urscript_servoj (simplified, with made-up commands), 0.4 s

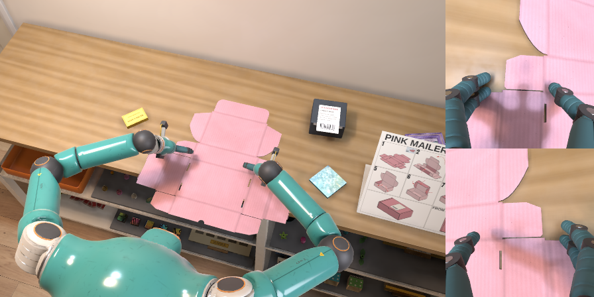R joints 61 55 -56 99 52 -62 150, 576 -189 34, 48 16 -86, 0 -98 -18, 119, tips 0 -69 146, 12 67 147, -12 68 146. L joints 62 47 -55 97 47 -66 154, 581 133 32, 48 -17 -86, 0 -98 19, 85, tips 0 52 146, 12 -50 147, -12 -51 146. Torso joints 468. Base. Camera -222 -340 1459, 50 19 -84, 29 -96 -4
right: servoj([1.0631, 0.9663, -0.9735, 1.7266, 0.9074, -1.0843, 2.6223])
right: rq_move(14)
right: set_thumb([0.000, -0.069, 0.146])
right: set_index([0.012, 0.067, 0.147])
right: set_middle([-0.012, 0.068, 0.146])
left: servoj([1.0880, 0.8183, -0.9630, 1.6882, 0.8171, -1.1575, 2.6848])
left: rq_move(83)
left: set_thumb([0.000, 0.052, 0.146])
left: set_index([0.012, -0.050, 0.147])
left: set_middle([-0.012, -0.051, 0.146])
set_torso([0.468])
set_base([0.000, 0.000, 0.0000])

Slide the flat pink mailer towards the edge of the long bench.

right: servoj([1.1351, 0.9401, -1.0000, 1.8261, 0.9028, -1.2342, 2.7362])
right: rq_move(15)
right: set_thumb([0.000, -0.068, 0.146])
right: set_middle([-0.012, 0.067, 0.146])
left: servoj([1.1002, 0.8658, -0.8372, 1.6007, 1.0734, -1.0552, 2.5221])
left: rq_move(82)
left: set_middle([-0.012, -0.052, 0.146])
set_base([0.000, 0.000, -0.0001])
